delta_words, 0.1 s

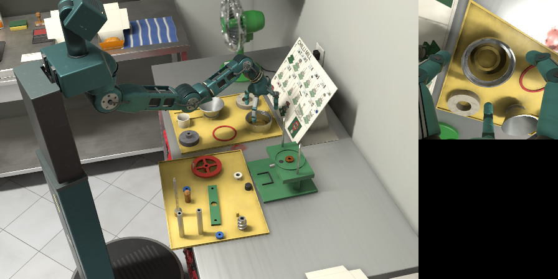R 158 1261 1689, 0 100 -1, -98 0 -17, 128, tips 0 -72 153, 62 36 153, -62 36 153. Base. Camera 1356, -3 64 77, 100 4 0

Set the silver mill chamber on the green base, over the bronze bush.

R down 12 tipaway 0 open 1t500500500i500500500m500500500 B500500500
